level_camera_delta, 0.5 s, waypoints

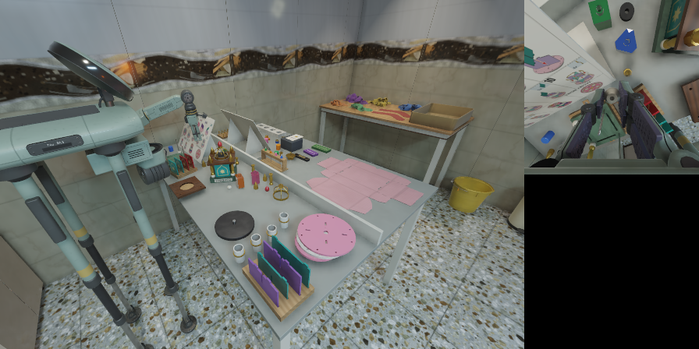R -420 476 1292, 5 100 5, 15 4 -99, 22. Base. Camera 663, -2 51 86, 100 4 0

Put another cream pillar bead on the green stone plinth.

R382515514494503505492 B500500500
